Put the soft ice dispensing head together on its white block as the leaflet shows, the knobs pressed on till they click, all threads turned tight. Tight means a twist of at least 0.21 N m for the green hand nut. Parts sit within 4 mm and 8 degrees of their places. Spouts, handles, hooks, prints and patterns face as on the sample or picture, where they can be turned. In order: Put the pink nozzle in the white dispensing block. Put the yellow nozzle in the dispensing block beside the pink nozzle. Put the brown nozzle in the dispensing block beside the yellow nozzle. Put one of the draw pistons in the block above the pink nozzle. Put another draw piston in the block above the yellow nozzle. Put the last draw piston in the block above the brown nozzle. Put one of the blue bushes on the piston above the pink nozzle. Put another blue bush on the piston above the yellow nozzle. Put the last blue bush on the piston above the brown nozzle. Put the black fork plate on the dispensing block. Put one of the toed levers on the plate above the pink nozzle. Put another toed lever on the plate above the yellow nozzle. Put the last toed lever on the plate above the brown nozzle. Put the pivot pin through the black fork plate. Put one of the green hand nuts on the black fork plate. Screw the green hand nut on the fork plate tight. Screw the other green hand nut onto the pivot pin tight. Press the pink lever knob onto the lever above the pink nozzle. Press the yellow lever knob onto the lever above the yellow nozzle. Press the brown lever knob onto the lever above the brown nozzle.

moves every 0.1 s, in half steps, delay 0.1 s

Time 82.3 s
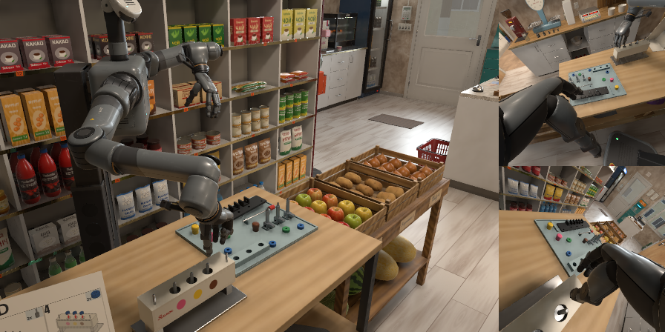C523 R478648474498600500536501593036t517521624i526573625m506573625r487540566e395589487 L453596614467593482420482557096t517513622i529394623m506393625r482393621e430560724

R513534606
R514544600500500500500e485514505
R516554592e495514505
R513560586500500498500e503522507
R510562569e507526507
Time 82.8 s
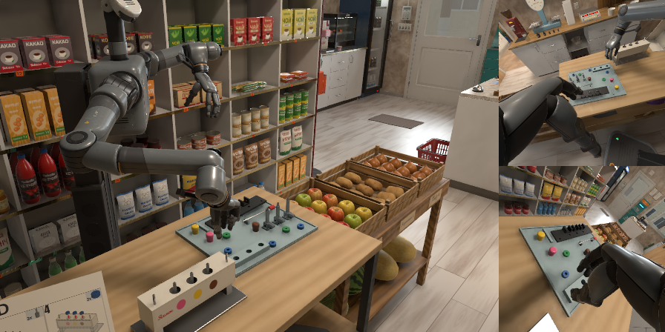C523 R482661501498600499536501593035t517521624i526573625m506573625r487540566e392593488 L453597614467593482420482557096t517513622i529394623m506393625r482393621e430560724

R505560548
R503552527
R502540511
R502522502
hold
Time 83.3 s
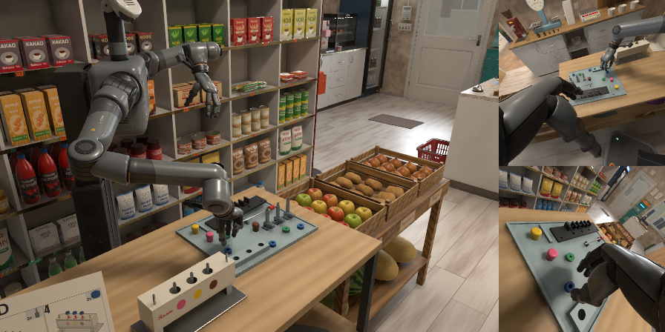C523 R483673508499600500536501593035t517521624i526573625m506573625r487540566e394599490 L453597614467593482420482557096t517513622i529394623m506393625r482393621e430560724

hold
hold
R498512500
R498524500
R500532500498500498500
